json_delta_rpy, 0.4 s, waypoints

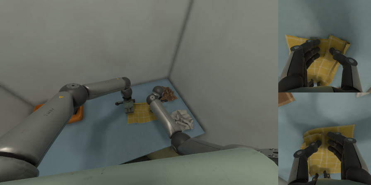R 534 -180 828, -1 3 -100, -100 -6 1, 16, tips 0 -18 145, 23 16 147, 0 16 147, -23 15 146. L 555 24 828, -1 0 -100, 100 5 -1, 25, tips 0 22 145, 23 -20 146, 0 -21 146, -23 -20 147. Base. Head -7 52. Camera 131 -9 1590, 61 -7 -79, -12 -99 0

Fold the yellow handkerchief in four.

{"right": {"position": {"x": 0.1, "y": 1.6, "z": -7.3}, "rotation": {"roll": 0.0, "pitch": 0.0, "yaw": 0.1}, "grip": 0.12, "thumb": {"thumb_x": 0.0, "thumb_y": 0.1, "thumb_z": 0.1}, "index": {"index_x": 0.0, "index_y": 0.4, "index_z": 0.1}, "middle": {"middle_x": 0.0, "middle_y": 0.0, "middle_z": 0.4}, "ring": {"ring_x": 0.0, "ring_y": 0.4, "ring_z": 0.1}}, "left": {"position": {"x": 0.4, "y": 0.7, "z": -6.0}, "rotation": {"roll": 0.0, "pitch": -0.1, "yaw": 0.0}, "thumb": {"thumb_x": 0.0, "thumb_y": -0.1, "thumb_z": 0.1}, "index": {"index_x": 0.0, "index_y": -0.4, "index_z": -0.2}, "middle": {"middle_x": 0.0, "middle_y": -0.3, "middle_z": -0.2}, "ring": {"ring_x": 0.0, "ring_y": 0.3, "ring_z": -0.5}}, "base": {"forward": -0.1, "left": 0.1, "turn_left": 0.0}, "head": {"pan": 0.2, "tilt": 0.0}}
